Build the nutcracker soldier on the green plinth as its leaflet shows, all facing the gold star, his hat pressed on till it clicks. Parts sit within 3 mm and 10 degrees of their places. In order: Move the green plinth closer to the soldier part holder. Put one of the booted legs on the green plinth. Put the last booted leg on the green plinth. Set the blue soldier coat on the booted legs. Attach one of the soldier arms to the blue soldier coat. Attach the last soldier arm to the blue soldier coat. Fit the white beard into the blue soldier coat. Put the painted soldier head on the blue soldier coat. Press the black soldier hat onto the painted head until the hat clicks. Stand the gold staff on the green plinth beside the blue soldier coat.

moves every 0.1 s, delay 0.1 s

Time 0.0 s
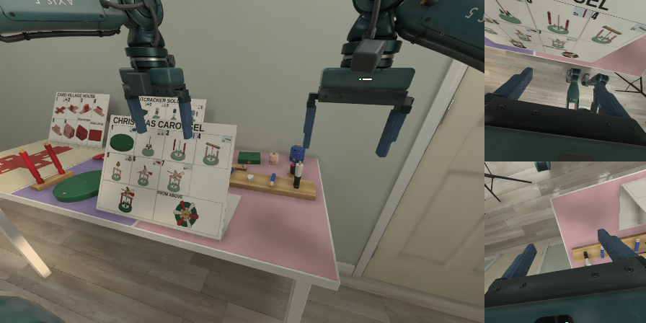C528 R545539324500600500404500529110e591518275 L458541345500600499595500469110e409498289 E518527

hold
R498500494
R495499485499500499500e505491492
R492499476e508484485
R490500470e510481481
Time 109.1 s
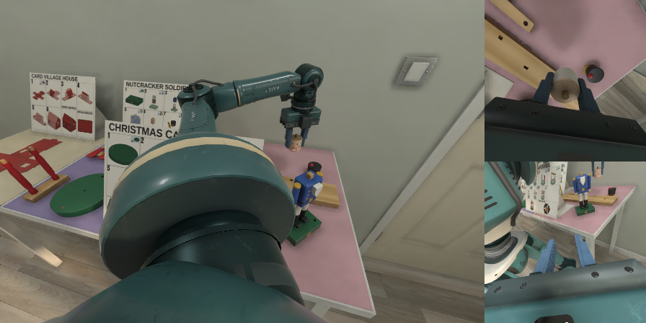C538 R570580223449526582585500553034e563569111 L545590381501600502598499522041e473547359 E574537

hold
hold
R500499501 L500499501
R500495501e500495500 L500495501e500495500
R500488501e500488500 L500489501e500488500
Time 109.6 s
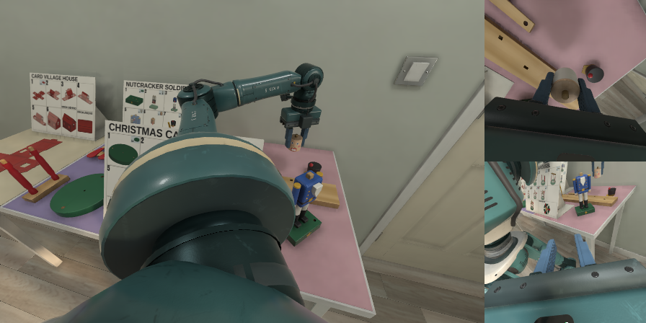C538 R570579223449526582585500552034e563568111 L545590381500600502598499522041e473546359 E574537

R500482500e500481500 L500482500e500481500
R500477499e500479500 L500476499e500477500
R500474500e500478500 L500473500e500475500
R500474500e501477500 L500474500e500475500
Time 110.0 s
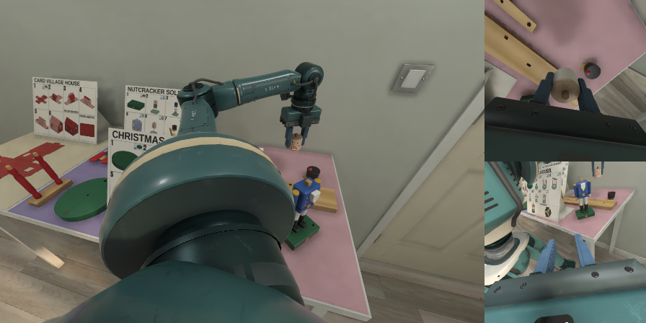C538 R570578222449526582585500552034e563567111 L545589381501600502598499522041e473544359 E574537

R500479500e500479500 L500480500e500479500
R500481500e500480500 L500481500e500481500
R500482500e500480500 L500481500e500481500
R500481500e500481500 L500480500e500480500
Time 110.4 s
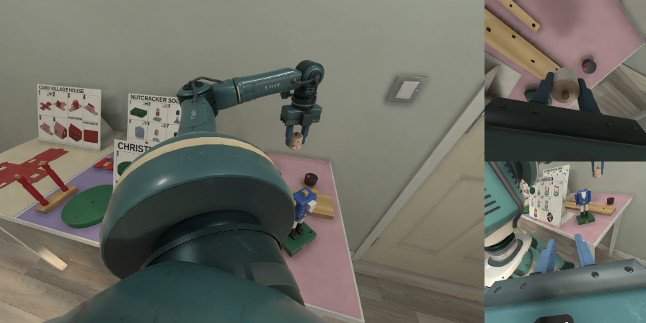C538 R570578222449526582585500553034e563567111 L545588381501600502598499522041e473544359 E574537

R500481500e500481500 L500482500e500481500
R500481500e500481500 L500481500e500481500
R500481500e500481500 L500481500e500481500
R500482500e500481500 L500480500e500481500
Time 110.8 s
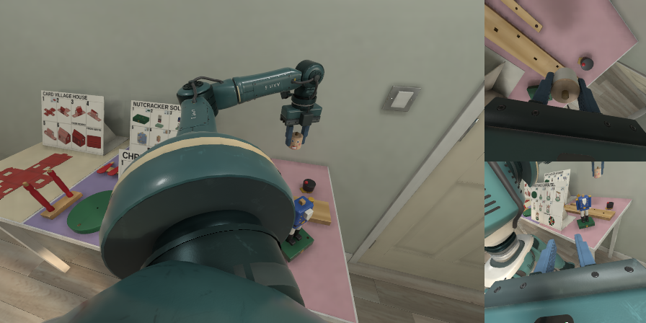C538 R570577222449526582585500553034e563567111 L545588381501600502598499522041e473544359 E574537

R500482500e500481500 L500482500e500482500
R500481500e500481500 L501481500e500482500
R500482500e500482500 L499484500e500482500
R500485500e499483500 L500484500e500484500
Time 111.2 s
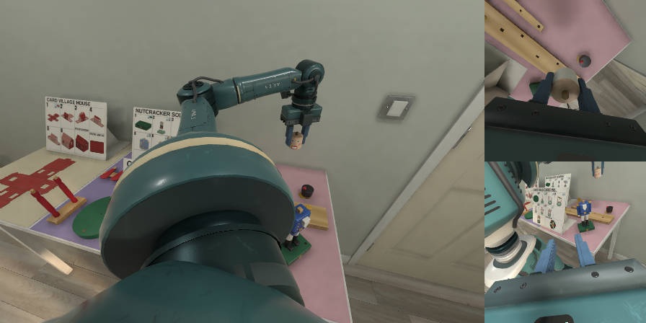C538 R570578222449526582585500553034e564567111 L545589381500600502598499522041e473544359 E574537

R500490500e499485500 L500489500e500488500
hold
hold
hold
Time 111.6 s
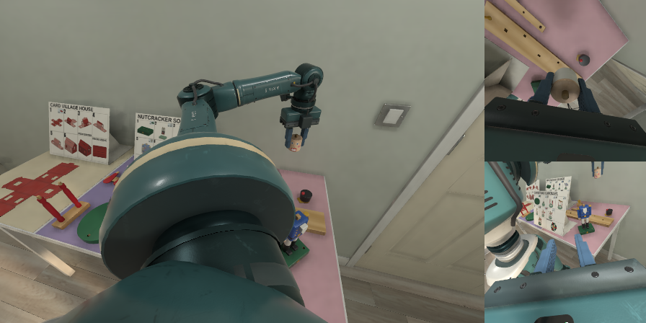C538 R570580223449526582585500553034e563569111 L545591381500600502598499522041e473547359 E574537

hold
hold
L501497493500496500500
L502495484500492500500
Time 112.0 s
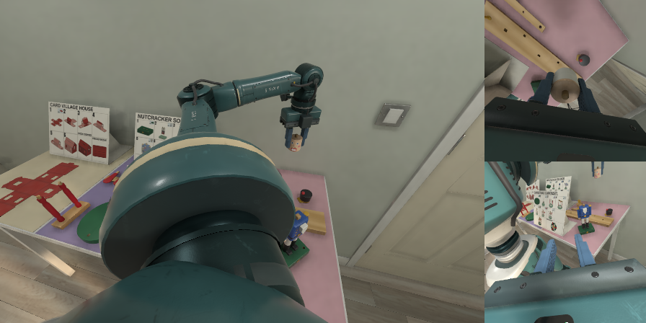C538 R570579222449526582585500553034e563569111 L545590380500600502597499524041e473547359 E574537

L502495475501489500500
L502498470500487501500
L501503466500485501500
L500507465500484500500
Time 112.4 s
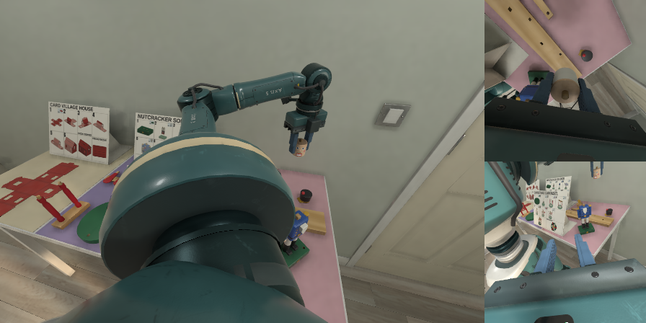C538 R570579223449526582585500553034e563569111 L546589367499600503591500542041e473549359 E574537

L499510464500483499500
L498510464499484500500
L497510466499485500500
L497509469499486500500
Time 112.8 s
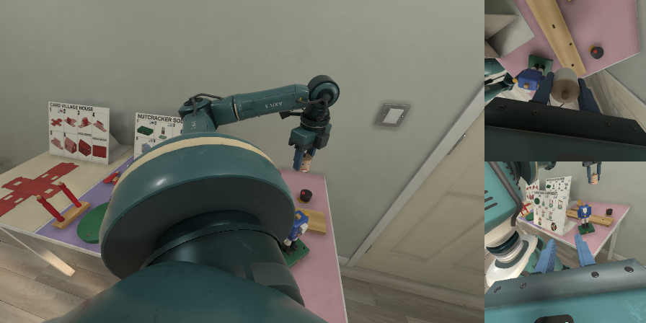C538 R570579223449526582585500553034e563569111 L545594352499600503578499562041e473555358 E574537

L497507474499488500500
L497505479500491500500
L498503488500495500500
hold
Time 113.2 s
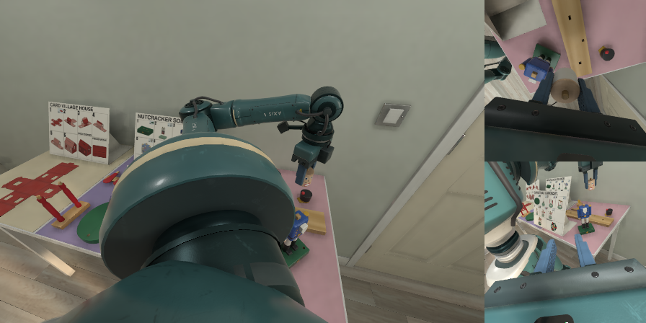C538 R570579223449526582585500553034e563569111 L544596344499600503569499572041e473556358 E574537

hold
hold
L498495495500496500500
L496493489499492500500
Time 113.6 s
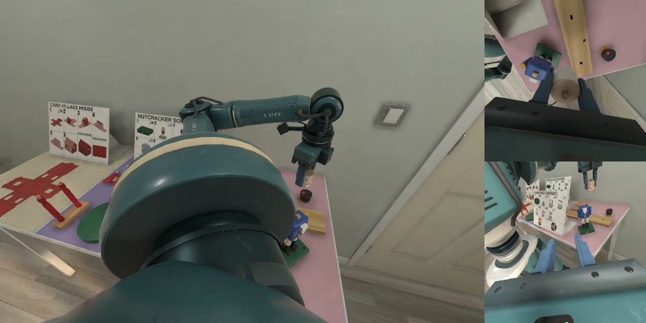C538 R570579222449526582585500553034e563569111 L544596343499600502568499574041e473556358 E574537

L493497480499490500500
L491504472499488499500
L491507468499486499500
L492508469499486499500
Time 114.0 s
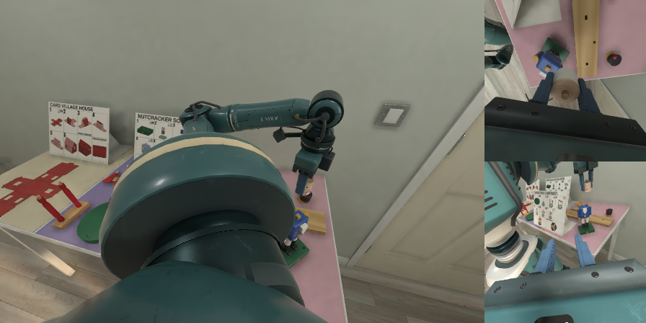C538 R570579222449526582585500553034e563569111 L540596332500600501554500584041e472560358 E574537

L495512479499490500500
L498516488499495500500e497502500
L499512495499498500500
hold
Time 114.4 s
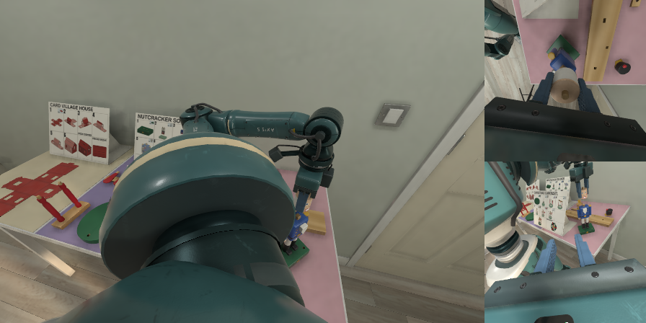C538 R570579222449526582585500553034e563569111 L539602326500600500545500589041e472560357 E574537

hold
L500500500
hold
L500502500
L500504500
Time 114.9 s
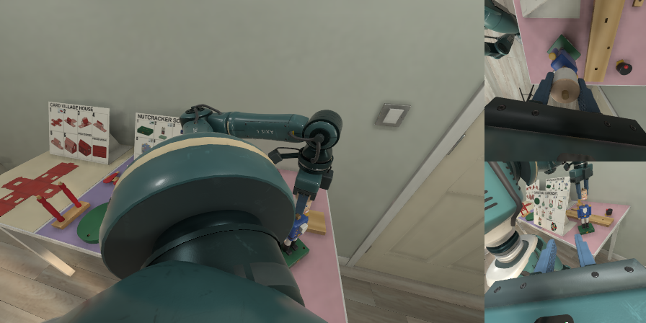C538 R570579223449526582585500553034e563569111 L539602326500600500545500589041e472560357 E574537

L500506500501501500500
L500506499
L499505499500501500500
L499505500500501500500
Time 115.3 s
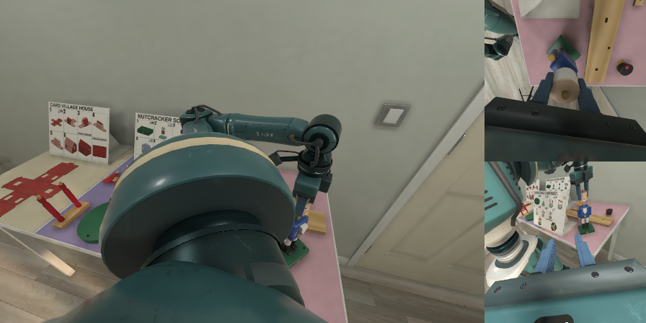C538 R570579223449526582585500553034e563569111 L539604325500600500546500589041e472561357 E574537

L500506500
L500506499
L500505500500501500500
L499505499
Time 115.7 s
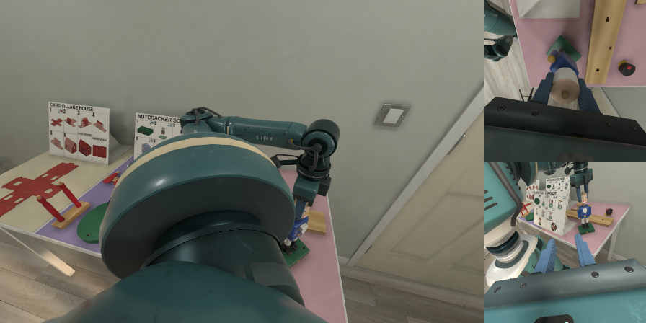C538 R570579223449526582585500553034e563569111 L538607325500600500547500588041e471562357 E574537

L500506500
L500506500
L500506500
L500505500
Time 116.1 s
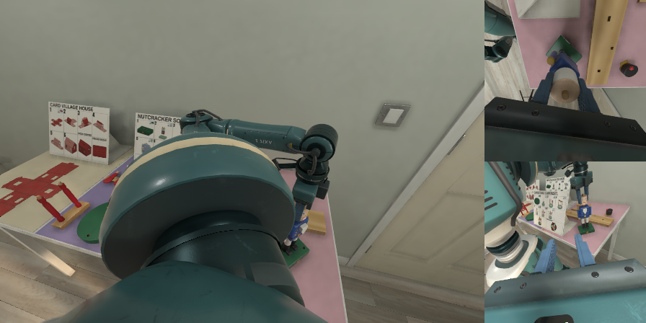C538 R570579223449526582585500553034e563569111 L538609325500600500547500588041e471564356 E574537

L500505500
L500505500501500500500
L500506500
L500504500
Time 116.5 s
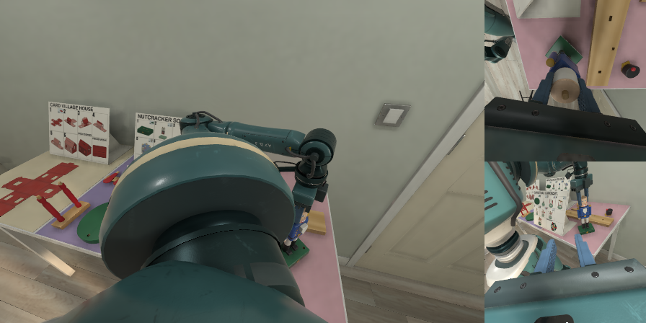C538 R570579223449526582585500553034e563569111 L538612325500600501547499588041e471564356 E574537

hold
L500500500
hold
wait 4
L501500500500498500500
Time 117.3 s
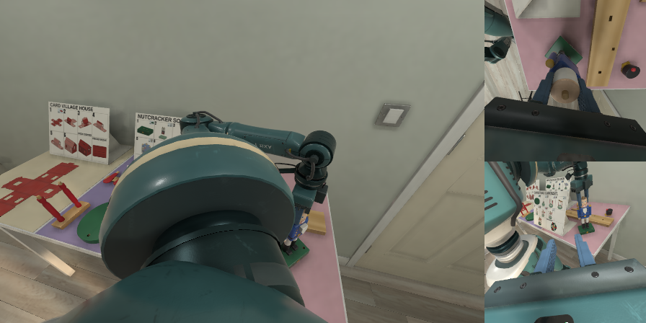C538 R570579223449526582585500553034e563569111 L538612325500600501547499588041e471564356 E574537

L501500500500496500500
L500500500500495500500
L500500500500496500500
hold
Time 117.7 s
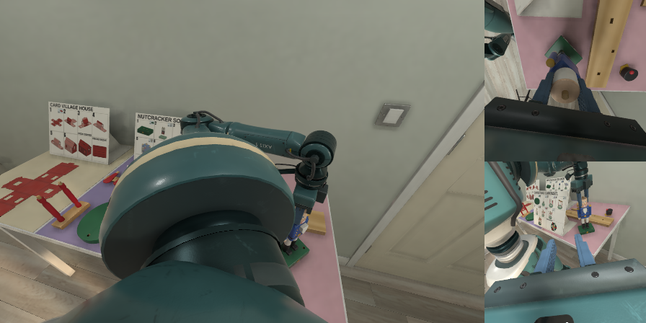C538 R570579223449526582585500553034e563569111 L538612325499600501542499591041e471564356 E574537

L500500500500499500500
hold
hold
L500500500500500500514
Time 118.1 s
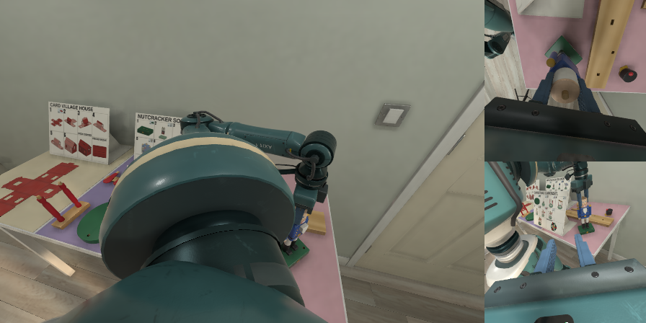C538 R570579223449526582585500553034e563569111 L538612325499600501541499591041e471564356 E574537

hold
hold
hold
hold
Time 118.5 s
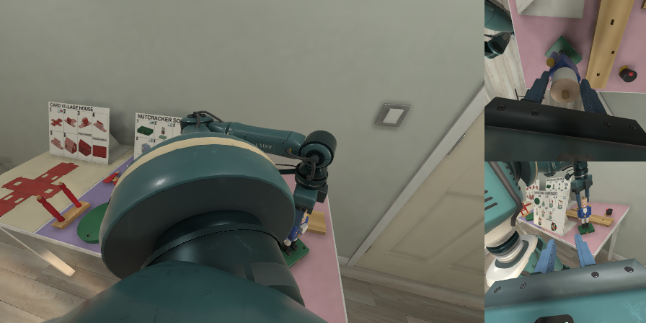C538 R570579223449526582585500553034e563569111 L538612325499600501541499591055e471564356 E574537

hold
R500490500 L500488500
R500481500 L500475500
R500476500 L500463500
R500478500 L500456499
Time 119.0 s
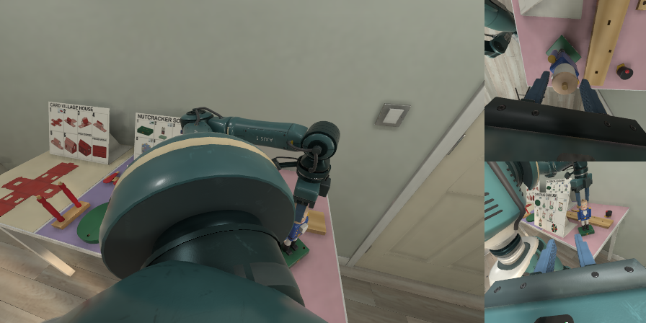C538 R570573223449527582585500552034e564567111 L539603325500600501541499591055e472559358 E574537

R500486500 L500452499499500500500
L500450500
L500452500
L500456500
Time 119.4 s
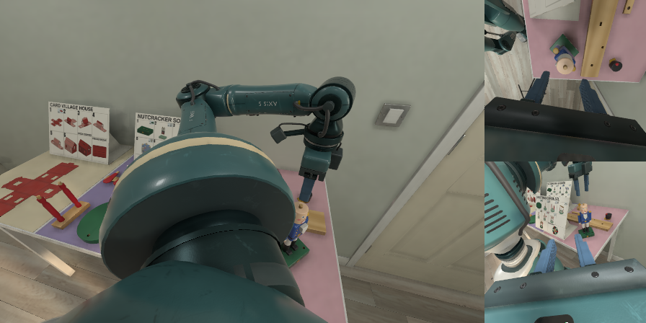C538 R570569222449527582585500553034e565566111 L539582325500600500541500591055e473540358 E574537

L500464500
L500472500
L500484500499500499500
hold
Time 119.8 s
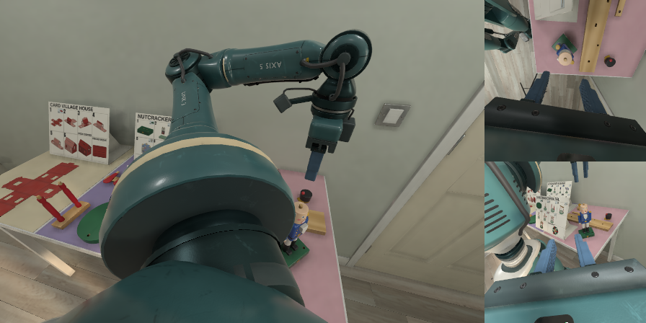C538 R570569223449526582585500553034e565566111 L539570325500600500541500591055e472530356 E574537

hold
hold
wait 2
L500500500 B500500502
B500500506
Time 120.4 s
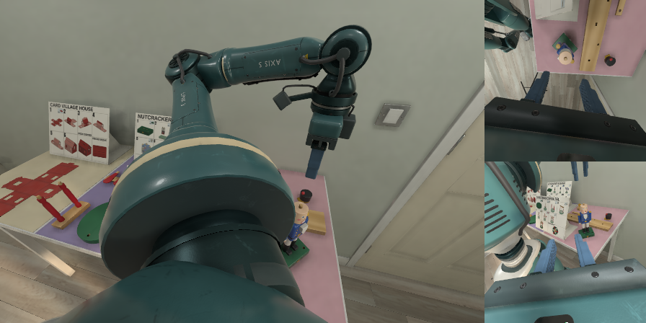C538 R570569223449526582585500553034e565566111 L539570325500600500541500591055e471530356 E574537

B500500513
B500500520
B500500527
B500501534
